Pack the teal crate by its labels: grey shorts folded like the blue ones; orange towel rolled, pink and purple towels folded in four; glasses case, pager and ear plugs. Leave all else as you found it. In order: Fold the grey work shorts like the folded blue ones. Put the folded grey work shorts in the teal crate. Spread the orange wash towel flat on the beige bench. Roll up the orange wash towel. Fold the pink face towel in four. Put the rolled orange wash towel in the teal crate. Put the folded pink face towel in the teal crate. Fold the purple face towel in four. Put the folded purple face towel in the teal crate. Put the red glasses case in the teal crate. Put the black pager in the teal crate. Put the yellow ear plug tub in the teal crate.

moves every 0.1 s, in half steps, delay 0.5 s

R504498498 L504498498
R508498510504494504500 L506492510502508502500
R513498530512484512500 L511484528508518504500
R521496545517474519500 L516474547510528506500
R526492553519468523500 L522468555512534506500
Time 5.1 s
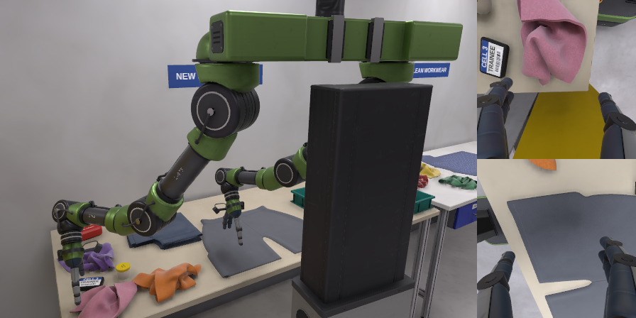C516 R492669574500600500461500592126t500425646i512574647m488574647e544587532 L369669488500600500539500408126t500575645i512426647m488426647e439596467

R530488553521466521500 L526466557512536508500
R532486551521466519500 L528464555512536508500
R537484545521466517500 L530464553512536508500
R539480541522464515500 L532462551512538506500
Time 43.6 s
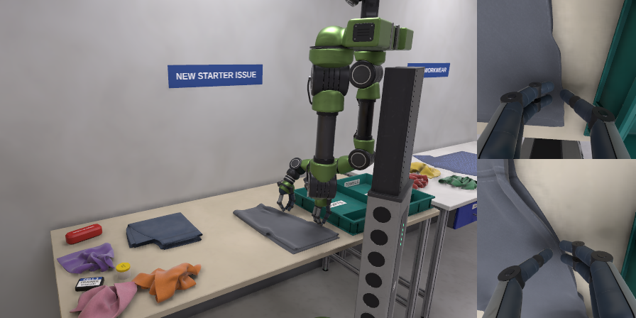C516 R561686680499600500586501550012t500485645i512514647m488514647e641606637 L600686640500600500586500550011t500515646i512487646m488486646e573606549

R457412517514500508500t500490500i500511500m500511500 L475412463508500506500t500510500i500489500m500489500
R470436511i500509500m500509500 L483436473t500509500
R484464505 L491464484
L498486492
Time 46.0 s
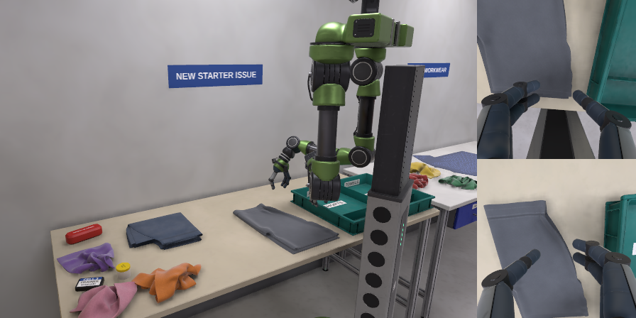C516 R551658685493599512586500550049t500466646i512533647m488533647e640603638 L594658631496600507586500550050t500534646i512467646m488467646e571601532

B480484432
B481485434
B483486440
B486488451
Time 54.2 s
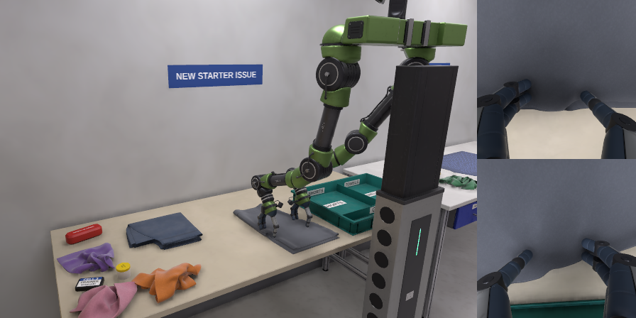C516 R577694655500600500449499586071t500457646i512545646m488544647e635588645 L533694629500600501551501414071t500544645i512455647m488455646e575601584

Rt500498502i500499501m500500501 Lt500501501i500501500m500502500
Rt500492502i500505501m500506501 Lt500507502i500495501m500495501
Rt500485501i500512501m500512501 Lt500514502i500488501m500489501
Rt500484501i500513501m500513501 Lt500515501i500487501m500487501
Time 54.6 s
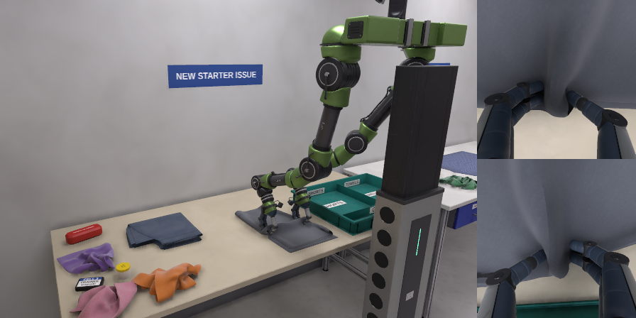C516 R577694655500600500449499586031t500478642i512527645m488526645e635589645 L533694629500600500551500414032t500523643i512473645m488473645e575601585

Rt500486501i500513501m500512501 Lt500514501i500487501m500488501
Rt500490501i500510501m500509501 Lt500510500i500490500m500490500
Rt500493500i500508501m500507500 Lt500507500i500492500m500493500
Ri500507501m500506500 Lm500494501
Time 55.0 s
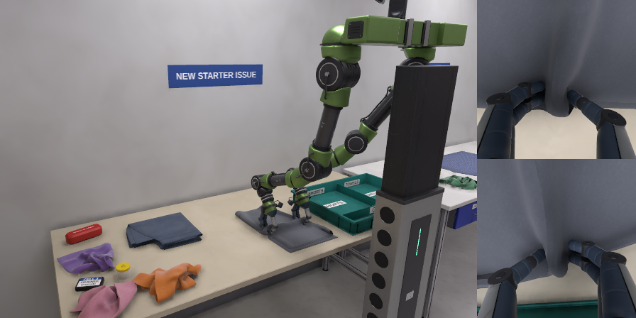C516 R577694655500600500449499586040t500471645i512528646m488529646e635588645 L533694629500600500551500414040t500529645i512472646m488471646e575601585

Rt500504499i500497500m500497500 Lt500495500i500503501m500503501
Rt500520497i500486498m500484498 Lt500480497i500515499m500515499
Rt500533492i500475495m500474495 Lt500467491i500526495m500525495
Rt500534489i500472493m500472493 Lt500466489i500528493m500528493
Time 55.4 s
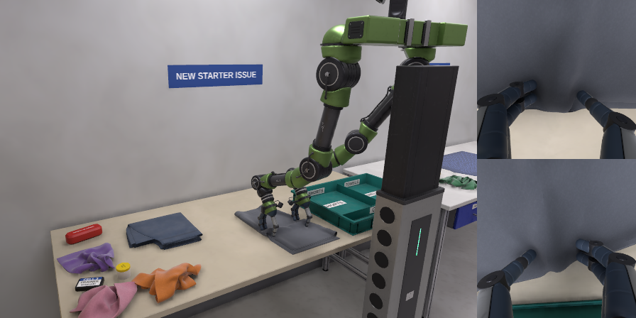C516 R577694655500600500449499586064t500458646i512538646m488539647e635588645 L533694629500600500551500414065t500542645i512460646m488460646e575601585

Rt500521493i500479495m500480495 Lt500479493i500521495m500521495
Rt500507499i500490499m500490499 Lt500493500i500510499m500511499
Rt500499504i500497502m500497502 Lt500501503i500504501m500503501
Rt500494504i500503502m500502502 L504500498t500506504i500498502m500497502
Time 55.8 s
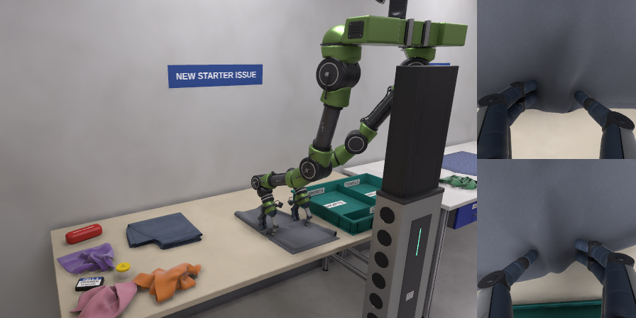C516 R577694655500600501449499586036t500474643i512528645m488528645e635588645 L533694629500600500551500414037t500525643i512472645m488471645e575601585

Rt500484505i500513503m500512503 Lt500516505i500488503m500488503
R502500500t500479505i500519503m500519503 Lt500522505i500482503m500481503
Rt500480504i500519503m500518503 Lt500520504i500482503m500482503
Rt500485502i500516502m500515502 Lt500516502i500484502m500484502
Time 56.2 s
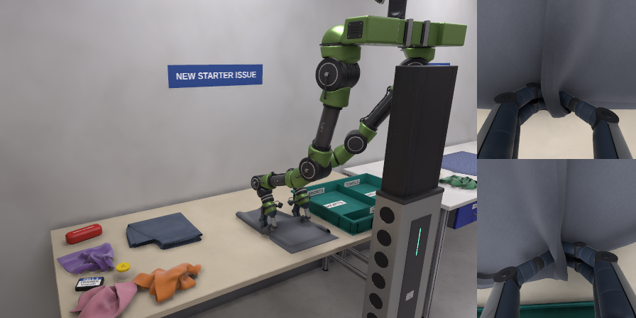C516 R577694655500600500449500586005t500490639i512512643m488513643e635588645 L533694629500600500551500414005t500510639i512487643m488487643e575601585

Rt500489501i500513501m500511501 Lt500511501i500487501m500488501
Ri500510501m500508500 Lt500508501m500490501
Rt500501500i500501501m500500501 Lt500499501i500498501m500499501
Rt500513497i500491499m500490498 Lt500488498i500509499m500509499
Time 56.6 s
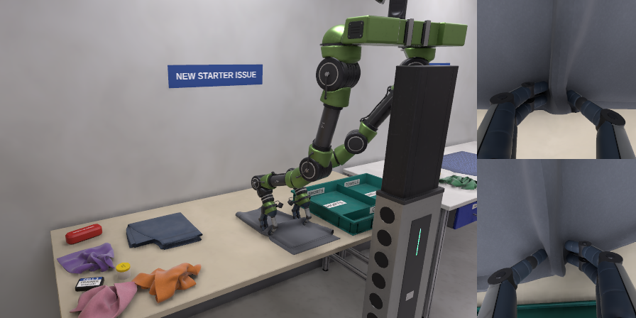C516 R577694655500600500449500586038t500471645i512526646m488527646e634588645 L533694629500600500551500414038t500529645i512474646m488474646e575601585

Rt500527493i500480496m500479496 Lt500475493i500520496m500520496
R504504498t500535486i500472492m500471491 Lt500464485i500529491m500529491
R504502498t500525490m500478494 Lt500474490i500523494m500522494
Rt500510498i500488498m500488498 Lt500490498i500512498m500512498
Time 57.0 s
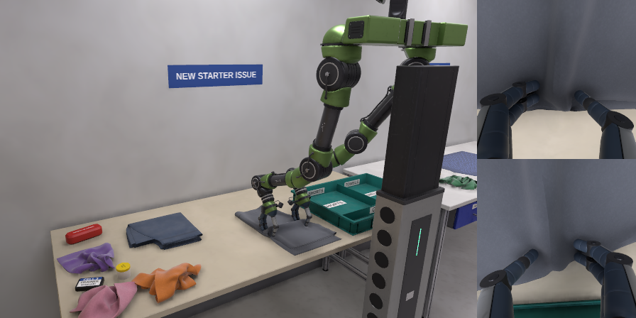C516 R577694655500600500449499586054t500463646i512534646m488535647e634588645 L534694629500600500551500414053t500536646i512466646m488466646e575601585

Rt500499503i500497501m500497501 Lt500499503i500505501m500504501
Rt500498503i500499501m500498501 Lt500500503i500503501m500502501
Rt500491504i500505502m500505502 Lt500507504i500496502m500496502
Rt500484506i500512503m500512503 Lt500514504i500489502m500488502
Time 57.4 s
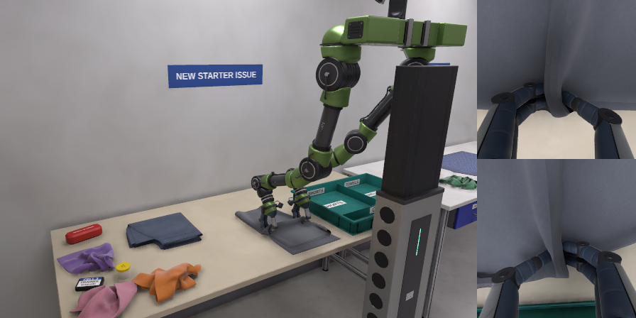C516 R577695655500600500449499586004t500492637i512513642m488513642e634588645 L533695629500600500551500414005t500509637i512487641m488487641e575601585

Rt500483505i500514503m500515503 Lt500516504i500486503m500486503
Rt500485503i500514502m500514502 Lt500514502i500486502m500486502
Rt500489502i500512502m500511502 Lt500511502i500489502m500489502
Rt500491502i500510502m500509501 Lt500509501i500491501m500491501
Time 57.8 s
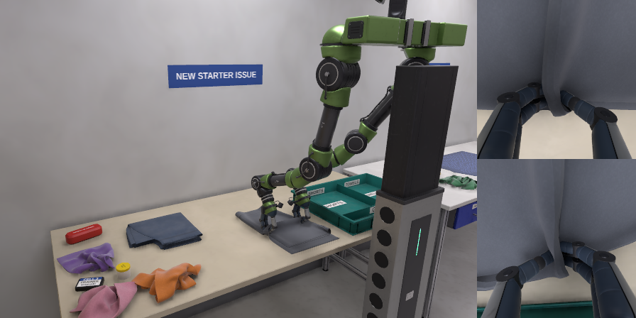C516 R577694655500600500449499586003t500491640i512512643m488511643e634588645 L533694629500600500551500414006t500511641i512488644m488488644e575601585

Ri500508502 Li500492501
Rt500504499i500499500m500497499 Lt500497499i500501500m500502500
Rt500519494i500487497m500484497 Lt500481495i500514497m500514497
Rt500531487i500477493m500475492 Lt500469488i500524493m500524493
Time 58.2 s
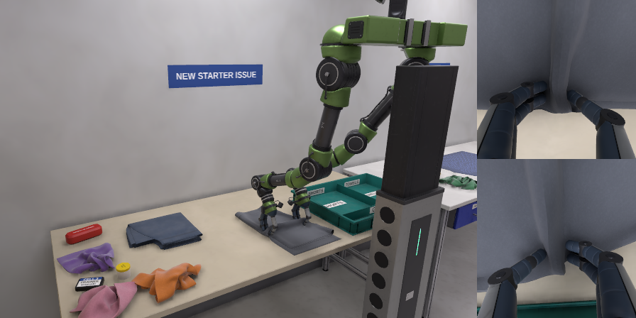C516 R577694655500600500449500586033t500474645i512523645m488524646e634588645 L533694629500600500551500414033t500526645i512476646m488476646e575601585

Rt500531485i500475491m500474491 L502504500t500469485i500526491m500525491
Rt500517493i500484495m500484495 Lt500482492i500517495m500517495
Rt500506500i500492499m500492499 Lt500492499i500510498m500509498
Rt500504500i500494499m500493499 Lt500494500i500508499m500508499
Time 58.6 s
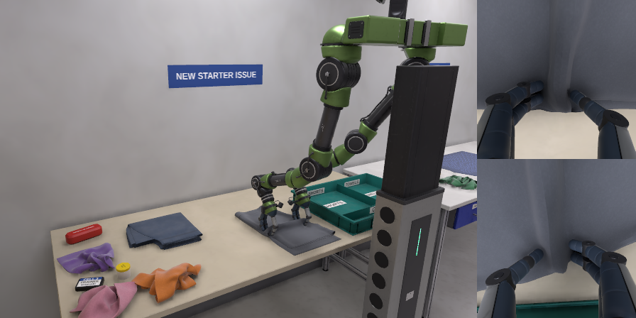C516 R577694655500600500449500586031t500476644i512524645m488525646e634588645 L533694629500600500551500414032t500524644i512476645m488476646e575601585

Rt500497503i500500501m500500501 Lt500501502i500501500m500501500
Rt500488505i500506502m500507502 L502502498t500510504i500494502m500494502
R502502500t500486506i500508503m500509503 Lt500513505i500492503m500491503
Rt500487505i500509503m500509503 Lt500513505i500491503m500491503
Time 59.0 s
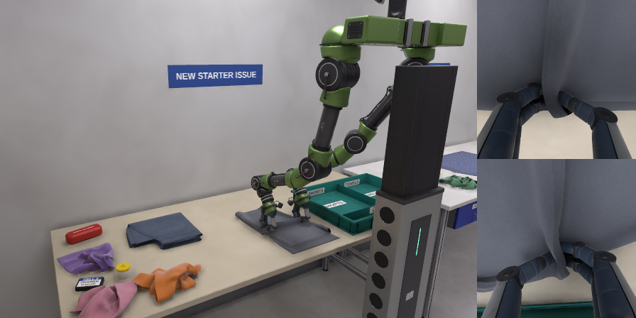C516 R577695655500600500449500586001t500493639i512511643m488511643e634588645 L533695629500600500551500414002t500508639i512489643m488489643e575601585

Rt500490503i500509502m500508502 Lt500510503i500491502m500491502
Rt500492502i500508502 Lt500508502i500492502m500492502
Rt500502499i500499500m500499500 Lt500498499i500501500m500501500
Rt500512496i500491498m500491498 Lt500488496i500510498m500510498
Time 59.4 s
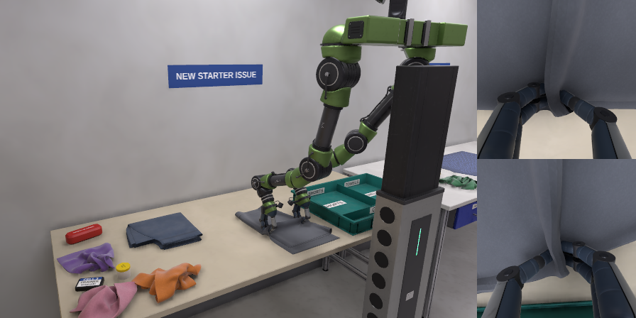C516 R577694655500600500449500586010t500487643i512514645m488514645e634588645 L533694629500600500551500414010t500513643i512486644m488487644e575601585

Rt500521492i500484495m500484495 Lt500477491i500518494m500518494
Rt500524488i500481492m500481492 Lt500473486i500522491m500522491
Rt500515493i500488495m500487495 Lt500483492i500515494m500514494
Rt500506498i500493498m500493498 Lt500491496i500509497m500508497
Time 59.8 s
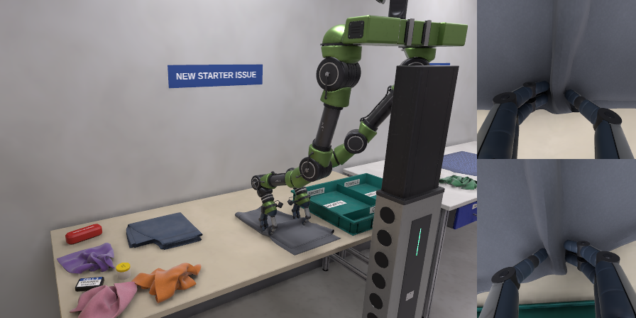C516 R577694655500600500449500586024t500479645i512519646m488520646e634588645 L533694629500600500551500414025t500522645i512480646m488480646e575601585

Lt500492497m500508498
Rt500511496i500489497m500489496 Lt500488495i500511496m500510496
R504502498t500515493i500486495m500486494 Lt500484492i500514494m500514494
Rt500521488i500480491m500480491 Lt500478487i500520491m500519491
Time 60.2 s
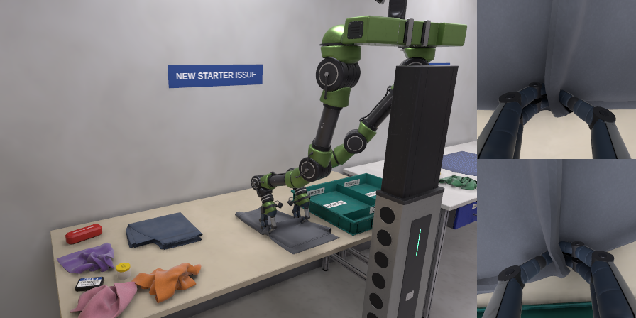C516 R577695655500600500449500586001t500492640i512511644m488511644e634588645 L533694629500600500551500414002t500509641i512489644m488490644e575601585

Rt500522487i500479490m500479490 Lt500477487m500520491
L504504498i500520490
Rt500523486 Lt500477486i500520490
Rm500479490 Lm500520490
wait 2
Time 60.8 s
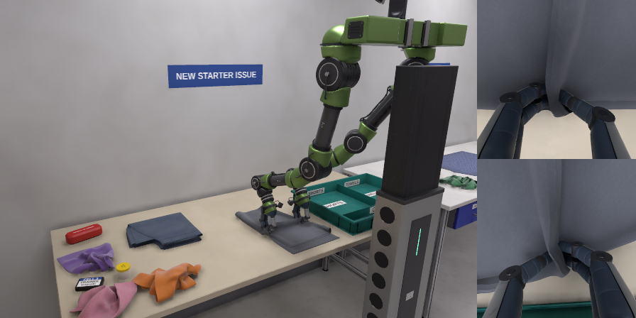C516 R577695655500600500449499586001t500493641i512510644m488510645e634588645 L533694629500600500551500414001t500508641i512490644m488490644e575601585

R504492498502500502500 L504492496504500502500
R504480498508500504500 L504480496508500504500
R504468496510500506500 L504470496512500506500
R504462496512500508500m500479489 L504464496512500506500
R506460496514500508500 L504460496512502506500
R506460498514500508500i500479489 L504460496512502508500
R504462500514500506500 L502460498514500508500
R502462500512500506500 L502462498514500508500
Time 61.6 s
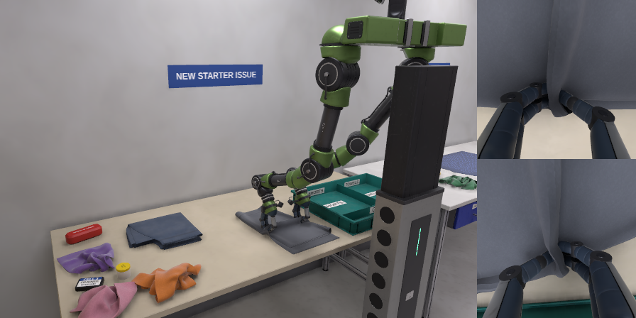C516 R577692655498600503449496586000t500493641i512509644m488510645e639591643 L533692629498600503551504414001t500508641i512490644m488490644e578602582

R502462498512500508500 L502462498514500508500
R502464498512500508500 L502464498512500506500
R504474498510500506500 L502472498508500504500
R502484498
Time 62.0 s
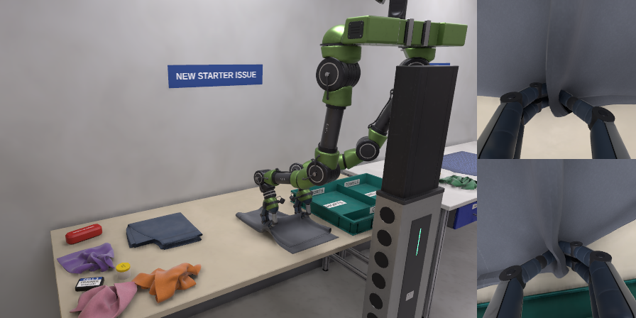C516 R578686655494599511450488586000t500493641i512509644m488510645e648596638 L534686629494599510550512414001t500508641i512490644m488490644e582603576

L502492500502500502500
L502498500
R502498500
hold
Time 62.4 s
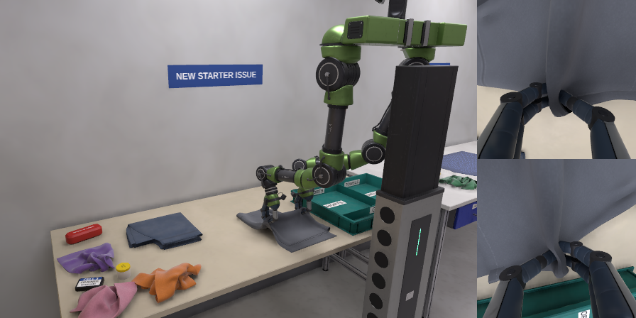C516 R577680655490598517450480585000t500493641i512509644m488510645e654598636 L533681629490598517550520416001t500508641i512490644m488490644e586603571

hold
R504512500494500496500 L502512500494500496500
R502528500486500492500 L502526500486500492500
R500538502480500489500 L500538502482500489500
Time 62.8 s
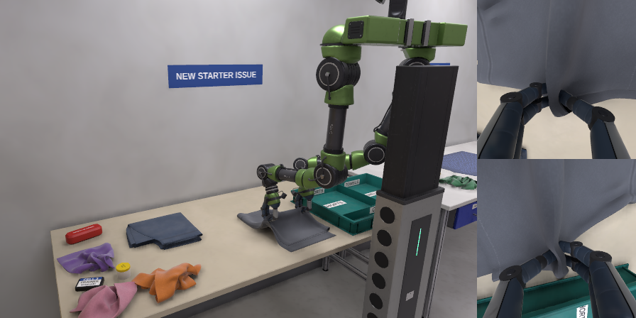C516 R577680655489598518451479584000t500493641i512509644m488510645e654598636 L533680629490598518550520416001t500508641i512490644m488490644e587603571

R500544502478500487500 L500542502478500487500
R500544502478500487500 L500544502478500487500
R502542500480500487500 L500542500480500489500
R504536500486500492500 L502536500486500492500
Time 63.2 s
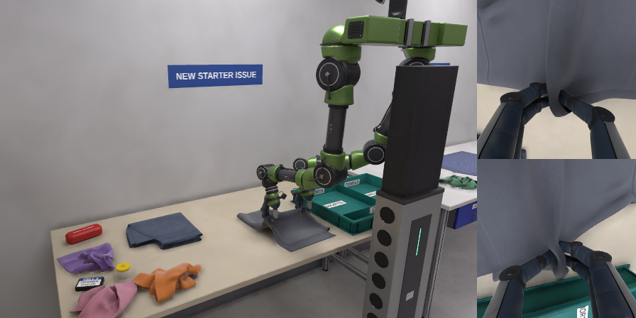C516 R578681655491598515450482585000t500493641i512509644m488510645e652598636 L533682629491598515550517415001t500508641i512490644m488490644e585603573

R504528498 L504530498492500496500
R504524498 L504524498
R504520498498500500500t500522487i500480490 L504522498
R504514498t500521488i500481490m500479490 L504516498
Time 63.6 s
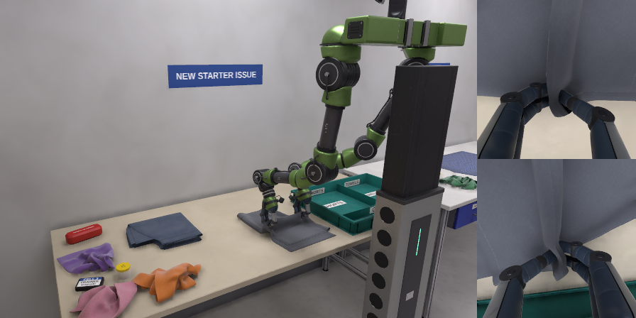C516 R577689655498600504449496586000t500493641i512509644m488510645e642593642 L533689629498600503551504414001t500508641i512490644m488490644e578602581

R506508496t500519490i500483492m500481491 L504508498t500479488i500519491m500518491
R506504494t500513494i500487495m500486494 L504504494t500483491i500515493m500515493
R508504492t500510496i500489496m500488495 L506502492t500484492i500514494m500514494
R508502490t500506498i500493497m500492497 L506502492t500490496i500509497m500509497
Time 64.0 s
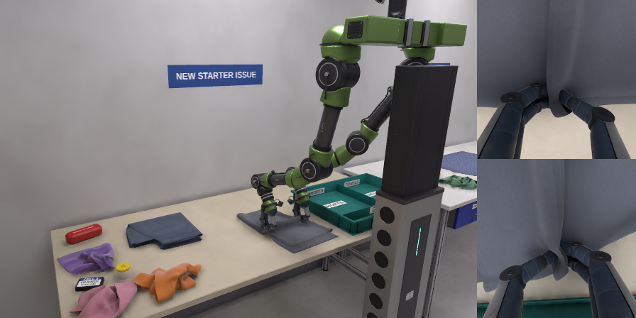C516 R577693655500600500449500586000t500494641i512509644m488510645e635589645 L533694628500600500551500414001t500508641i512490644m488490644e575601584

R508502490t500495502i500502500m500501500 L506502490t500502501i500499500m500499500
R508502490t500487504i500509501m500508501 L506502490t500510504i500492502m500492502
R508502490t500487504 L508502490t500512504i500491502m500491502
R508502492t500484503i500512501m500511501 L508502490t500514503i500488502m500488502
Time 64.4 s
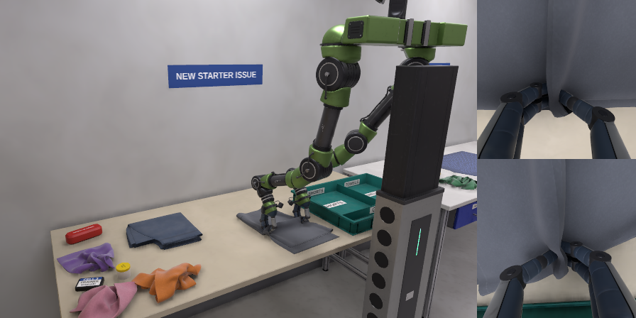C516 R578694654500600500449500586000t500494641i512509645m488511645e635588645 L534694628500600500551500414001t500509641i512490644m488490644e575601584

R508502492t500488502i500511502m500510501 L506502490t500511502i500490502m500489502
R508502492t500486501i500513501m500513501 L506504490t500513501i500487501m500487501
R506502492t500488501i500512501m500512501 L506504492t500511501i500489501m500489501
R506502492t500487501i500513501m500512501 L506504492t500513500i500487501m500487501
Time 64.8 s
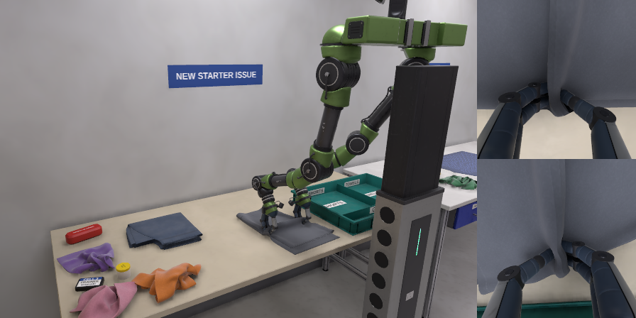C516 R578694653500600500449500586010t500487643i512514645m488514645e636589644 L534694627500600500551500414010t500514644i512486645m488487645e576601583

R506502492t500488500i500514501m500513500 L506504492t500513500i500488501m500488501
R508502492i500512501 L506504490t500512499i500488500m500488500
R506502492t500491499i500513500m500511500 L506504492t500511500i500487500m500487500
R506502494t500497500i500505501m500504501 L506502492t500507500i500489500
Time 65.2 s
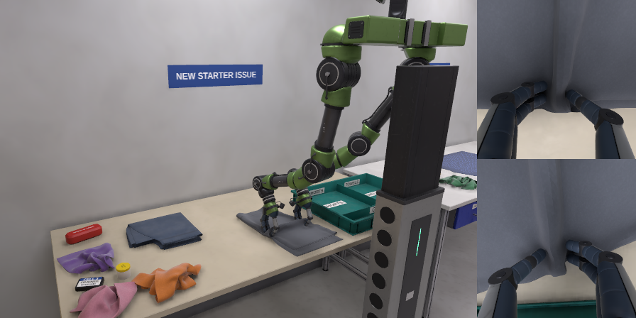C516 R579694652500600500449500586037t500471645i512525646m488526646e638590643 L535694626500600500551500414035t500527646i512475646m488475646e577602582

R506502494t500512498i500491499m500491499 L504502494t500495500i500503500m500503500
Rt500527495i500479497m500479497 L504502494t500480497i500516498m500517498
Rt500536488i500471493m500471493 Lt500467492i500527495m500527495
Rt500527490i500476494m500476494 Lt500467488i500528493m500528493
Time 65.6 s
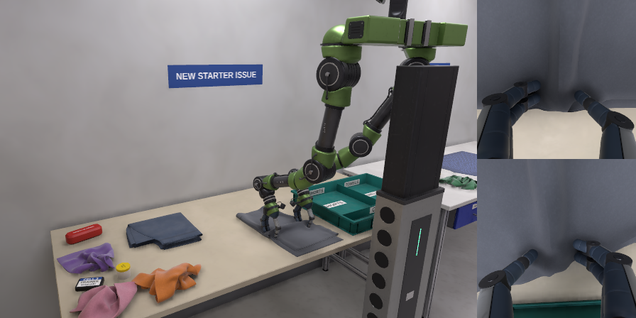C516 R580694651500600500449500586059t500461645i512535646m488537646e639591642 L536694625500600500551500414057t500539645i512465646m488465646e578602581

Rt500513496i500486497m500486497 Lt500479492i500520495m500519495
Rt500500503i500495501m500495501 Lt500494500i500509499m500509499
Rt500495505i500500502m500500502 Lt500502505i500503502m500503502
Rt500494505i500501502m500502502 Lt500506505i500499502m500500502
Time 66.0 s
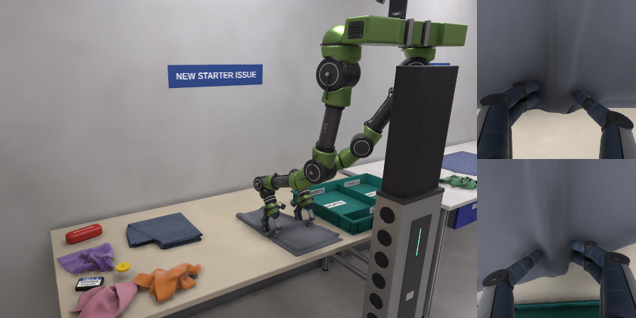C516 R580694650500600500449500586031t500477642i512525645m488525645e640592642 L536694624500600500551500414041t500529644i512471645m488471645e579602580

Rt500495504i500502502m500502502 Li500499502m500500502
Rt500496503i500502502m500502502 Lt500504502m500499501
Rt500497502 Lt500503502i500499501
Lt500503502i500498501m500498501
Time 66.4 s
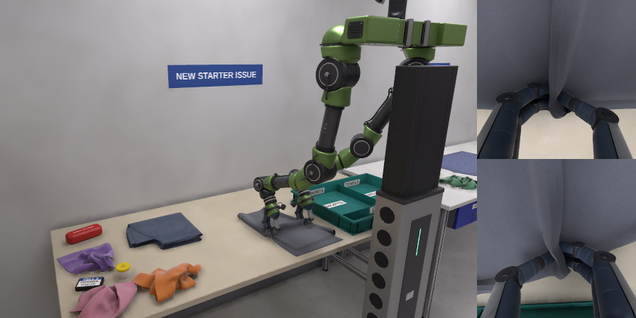C516 R580694650500600500449500586004t500490640i512511643m488512643e640592641 L536694624500600500551500414004t500510640i512488643m488488643e579602580

Rm500501501
Lt500502501
Rt500498501 Lt500502501i500498501m500498501
Rt500497501i500504501m500503501 Lt500504501i500496501m500496501
Rt500489502i500512502m500511502 Lt500511502i500489502m500488502
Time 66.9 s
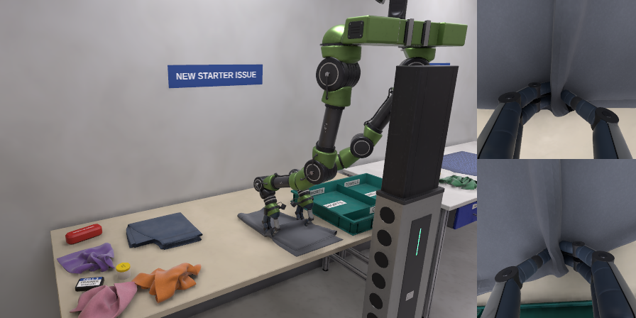C516 R580694650500600500449500586011t500485644i512512645m488513645e640592641 L536694624500600500551500414011t500515644i512488645m488488645e579602580

Rt500482501i500520501m500520501 Lt500518502i500480502m500480502
Rt500481501i500521501m500521501 Lt500518501i500480501m500480501
Rt500484500i500519500m500519500 Lt500516500i500481500m500482500
Rt500488499i500515500m500514499 Lt500512500i500485500m500485500
Rt500491499i500512500m500511499 Lt500509500i500488500m500488500
Ri500509500 Li500491500m500491500
Rt500494500i500510500m500508500 Lt500508499i500490500m500489499
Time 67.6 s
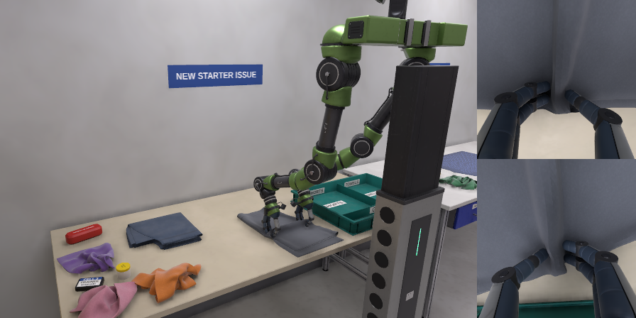C516 R580694650500600500449500586034t500473646i512524646m488524647e640592641 L536694624500600500551500414034t500527646i512476646m488476647e579602580

Lm500490500
Rt500493500i500511500m500509500 Lt500509499i500490500m500487500
hold
Rt500492500i500511500m500509500 Lt500508500i500490500m500487500
